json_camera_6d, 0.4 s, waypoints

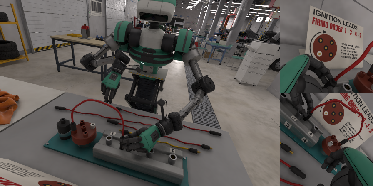R -150 30 699, -26 83 50, -24 44 -86, 32, tips 15 23 124, 24 70 125, 6 70 125, -10 40 66, -22 39 60. L -59 187 529, -90 28 33, 26 -26 93, 11, tips 14 -34 123, 23 -60 126, 6 -59 125, -10 -43 56, -22 -42 51. Base. Camera 523, 11 -87 -48
{"right": {"position": [-0.150, 0.030, 0.699], "rotation": [0.935, 0.344, -0.088, -0.245, 0.444, -0.862], "gripper": 0.032, "thumb": [0.015, 0.023, 0.124], "index": [0.024, 0.070, 0.125], "middle": [0.006, 0.070, 0.125], "ring": [-0.010, 0.040, 0.066], "little": [-0.022, 0.039, 0.060]}, "left": {"position": [-0.059, 0.187, 0.529], "rotation": [-0.345, -0.924, -0.165, 0.263, -0.264, 0.928], "gripper": 0.011, "thumb": [0.014, -0.034, 0.123], "index": [0.023, -0.060, 0.126], "middle": [0.006, -0.059, 0.125], "ring": [-0.010, -0.043, 0.056], "little": [-0.022, -0.042, 0.051]}, "base": [0.000, 0.000, 0.000]}

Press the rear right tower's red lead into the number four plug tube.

{"right": {"position": [-0.150, 0.030, 0.699], "rotation": [0.935, 0.344, -0.088, -0.245, 0.444, -0.862], "gripper": 0.032, "thumb": [0.015, 0.023, 0.124], "index": [0.024, 0.070, 0.125], "middle": [0.006, 0.070, 0.125], "ring": [-0.010, 0.040, 0.066], "little": [-0.021, 0.039, 0.060]}, "left": {"position": [-0.058, 0.188, 0.529], "rotation": [-0.346, -0.923, -0.166, 0.263, -0.266, 0.927], "gripper": 0.018, "thumb": [0.014, -0.030, 0.124], "index": [0.024, -0.063, 0.126], "middle": [0.007, -0.063, 0.126], "ring": [-0.011, -0.043, 0.056], "little": [-0.021, -0.041, 0.051]}, "base": [0.000, 0.000, 0.000]}
